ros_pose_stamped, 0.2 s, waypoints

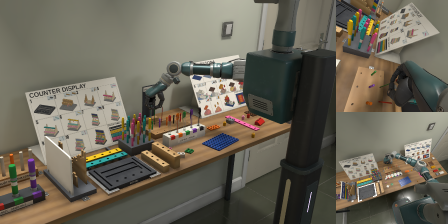R 661 77 103, 0 -3 -100, 42 91 -3, 0, tips 17 38 107, 19 52 108, 7 43 72, -10 40 63, -22 39 58. Base. Camera -709 1152 785, 71 -60 -37, -64 -77 4
pose: {position: {x: 0.6611, y: 0.0772, z: 0.1034}, orientation: {x: 0.215, y: 0.976, z: -0.015, w: 0.002}}
gripper: {position: 0.0000}
thumb: {thumb_x: 0.0174, thumb_y: 0.0380, thumb_z: 0.1065}
index: {index_x: 0.0191, index_y: 0.0516, index_z: 0.1078}
middle: {middle_x: 0.0068, middle_y: 0.0435, middle_z: 0.0716}
ring: {ring_x: -0.0102, ring_y: 0.0402, ring_z: 0.0634}
little: {little_x: -0.0216, little_y: 0.0392, little_z: 0.0576}
base: {forward: 0.0000, left: 0.0000, turn_left: 0.000}

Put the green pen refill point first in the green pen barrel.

pose: {position: {x: 0.6609, y: 0.0780, z: 0.1077}, orientation: {x: 0.215, y: 0.976, z: -0.015, w: 0.001}}
thumb: {thumb_x: 0.0172, thumb_y: 0.0392, thumb_z: 0.1062}
index: {index_x: 0.0193, index_y: 0.0494, index_z: 0.1064}
middle: {middle_x: 0.0067, middle_y: 0.0434, middle_z: 0.0707}
ring: {ring_x: -0.0102, ring_y: 0.0403, ring_z: 0.0629}
little: {little_x: -0.0213, little_y: 0.0391, little_z: 0.0575}
